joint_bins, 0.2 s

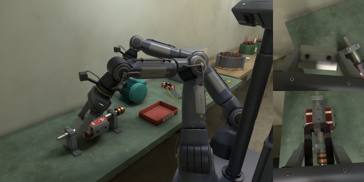R joints -33 52 20 38 -2 79 133, 509 202 241, 0 62 -79, 100 1 1, 55. L joints -59 52 -135 100 39 61 169, 364 471 224, 29 53 -79, 88 -48 0, 80. Torso joints 317. Base. Camera -178 744 599, 65 -64 -41, -70 -71 1

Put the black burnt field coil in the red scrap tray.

128 128 128 129 128 128 128 105 128 128 128 128 128 128 128 162 128 128 128 128
